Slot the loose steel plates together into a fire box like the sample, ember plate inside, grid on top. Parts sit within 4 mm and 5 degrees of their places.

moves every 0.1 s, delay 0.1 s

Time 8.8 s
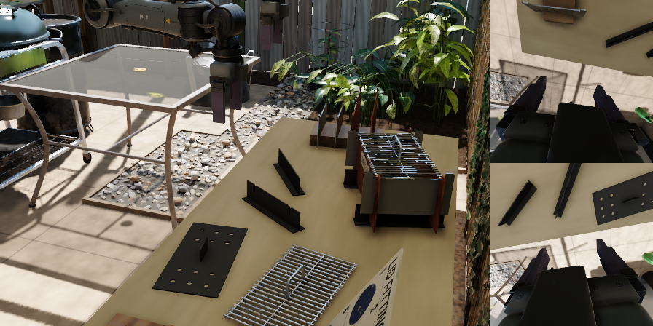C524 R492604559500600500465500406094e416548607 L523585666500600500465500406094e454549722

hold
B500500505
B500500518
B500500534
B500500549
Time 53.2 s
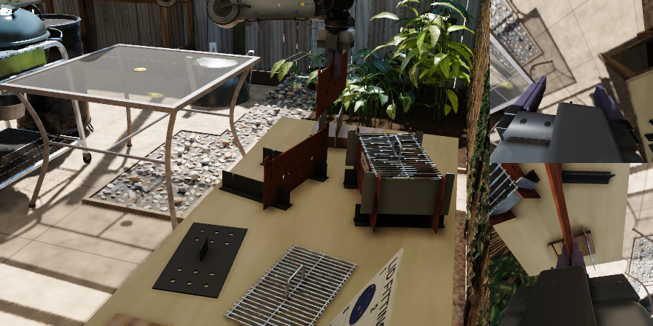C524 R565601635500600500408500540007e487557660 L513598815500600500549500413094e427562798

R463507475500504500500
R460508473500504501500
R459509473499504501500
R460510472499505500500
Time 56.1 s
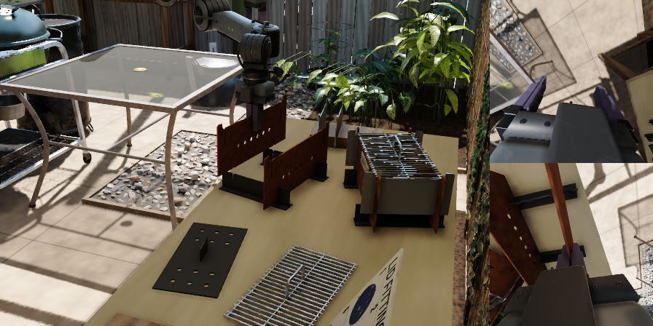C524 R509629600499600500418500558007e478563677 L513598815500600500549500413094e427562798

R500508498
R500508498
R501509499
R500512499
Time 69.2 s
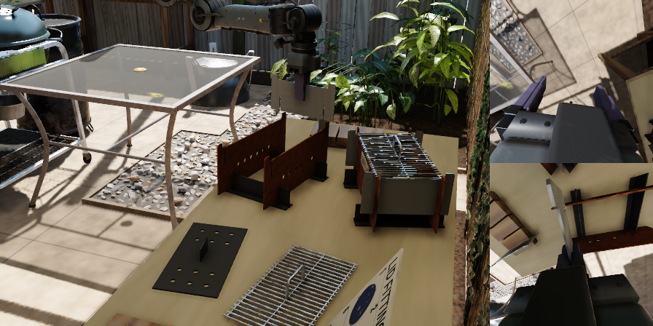C524 R542612617500600501443501418007e476563679 L513598815500600500549500413094e426562798

R501515501
R500513501
R501513500
R501514500
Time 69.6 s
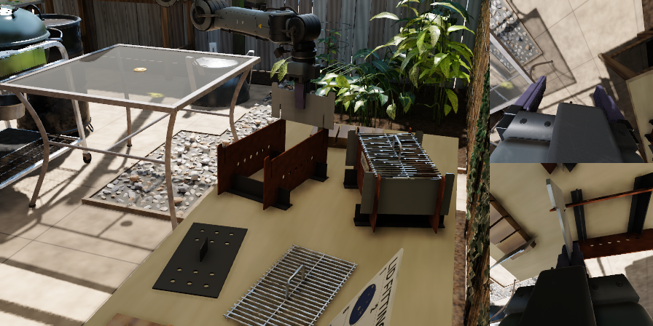C524 R542619618501600500443500418007e476563680 L513598815500600500549500413094e426562798

R500517500
R500521500
R501523500
R501522500
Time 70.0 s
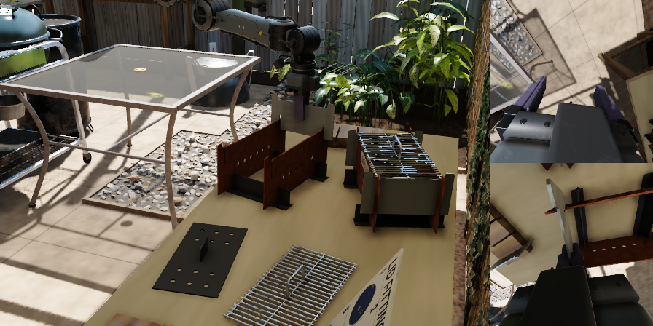C524 R542628618501600500443500418007e477563680 L513598815500600500549500413094e426562798

R500522500
R500521500
R500515500
R501510500
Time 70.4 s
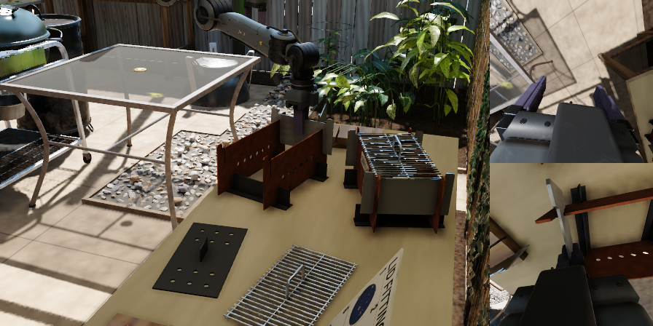C524 R543638618501600500443500418007e479563680 L513598815500600500549500413094e426562798

hold
R500500500
hold
hold
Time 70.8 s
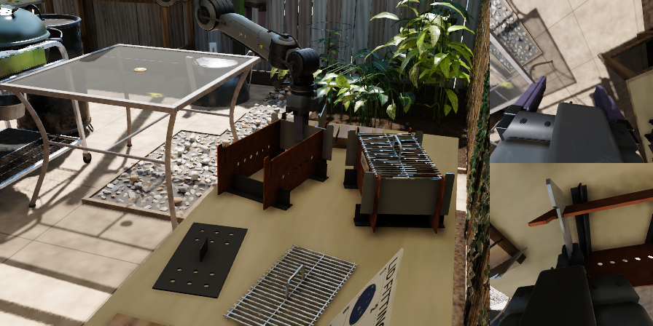C524 R543641618501600500443500418007e480563679 L513598815500600500549500413094e426562798

R500500500500500500523
hold
hold
hold
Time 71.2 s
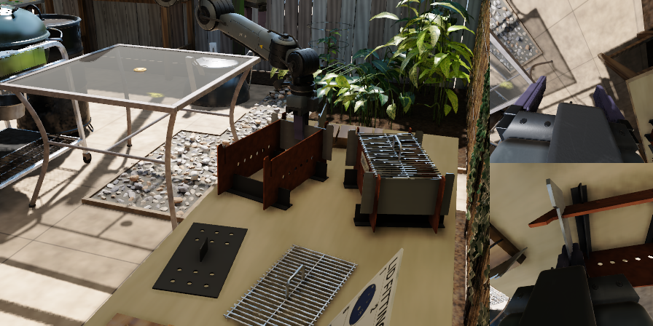C524 R543641617501600500443500418011e480563679 L513598815500600500549500413094e426562798

hold
hold
R500494501
R501482502500501500500
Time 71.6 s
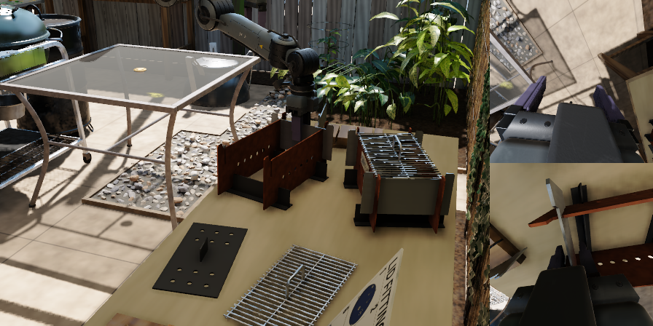C524 R543641618501600500443500418030e480563679 L513598815500600500549500413094e426562798

R502471505500504501500
R504464509500506501500
R507468516500510500500
R509479522500514500500
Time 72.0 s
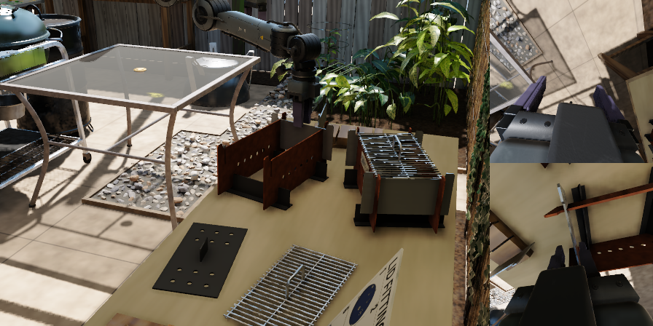C524 R544629620501600499438500421030e477563681 L513598815500600500549500413094e426562798

R510489525501516500500
R510496525501516500500
R511500525500516500500
R512503527500517500500
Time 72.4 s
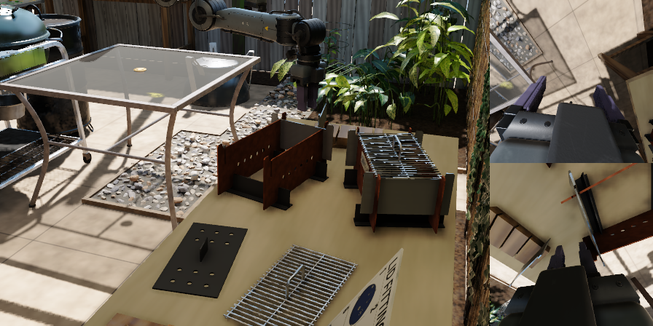C524 R548623630501600500422500438030e475563683 L513598815500600500549500413094e426562798

R512504528500518500500
R512504528501518500500
R512504528501518500500
R512504529500518500500
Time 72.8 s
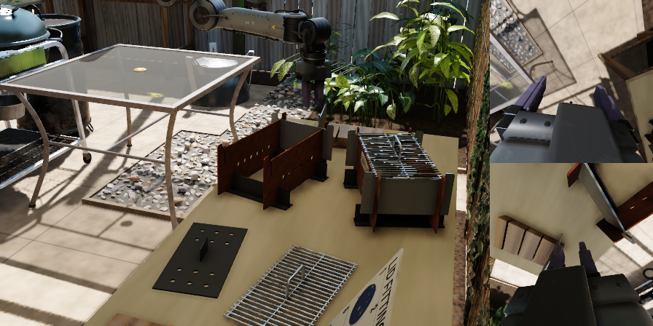C524 R553625642501600499408500461030e475563684 L513598815500600500549500413094e426562798

R512504528500518500500
R512504528500518500500
R512505528500518500500
R511508528501518500500
